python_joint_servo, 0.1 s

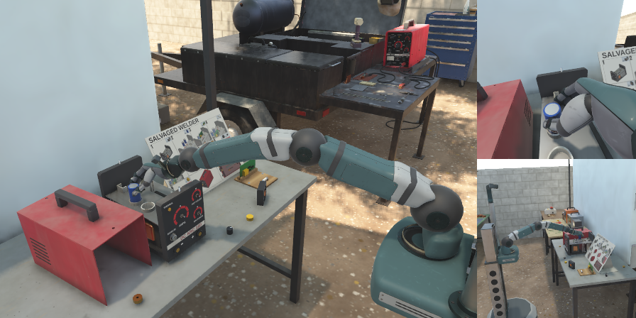R joints -14 64 47 10 61, 888 245 191, 39 64 -66, 87 -50 3, 26, tips 16 25 124, 21 66 125, 4 67 125. Torso joints 568. Base. Camera 17 878 816, 52 -72 -46, -82 -57 -2
arm.servo_j([-0.245, 1.118, 0.821, 0.173, 1.057])
arm.gripper.move(0.026)
arm.move_thumb(0.016, 0.025, 0.124)
arm.move_index(0.021, 0.066, 0.125)
arm.move_middle(0.004, 0.067, 0.125)
torso.move(0.568)
base.move(0.000, 0.000, 0.000)

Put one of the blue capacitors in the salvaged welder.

arm.servo_j([-0.246, 1.147, 0.805, 0.172, 1.055])
arm.gripper.move(0.012)
arm.move_thumb(0.021, 0.077, 0.096)
arm.move_index(0.020, 0.033, 0.109)
arm.move_middle(0.005, 0.046, 0.116)
